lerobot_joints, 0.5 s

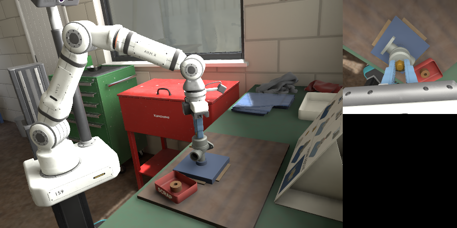R joints -44 29 87 0 64 158, 476 401 970, 0 0 -100, 92 -40 0, 18. Torso joints 420. Base. Camera 1110 -85 1348, -80 49 -35, 56 82 -12
{"j1.pos": -44.0, "j2.pos": 29.2, "j3.pos": 86.6, "j4.pos": -0.3, "j5.pos": 64.1, "j6.pos": 157.7, "grip.pos": 17, "t1.pos": 420.2, "forward.pos": 0.0, "left.pos": 0.0, "turn_left.pos": 0.0}

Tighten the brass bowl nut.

{"j1.pos": -44.0, "j2.pos": 29.0, "j3.pos": 87.0, "j4.pos": -0.4, "j5.pos": 63.7, "j6.pos": 143.5, "grip.pos": 27, "t1.pos": 420.2, "forward.pos": 0.1, "left.pos": 0.0, "turn_left.pos": 0.0}
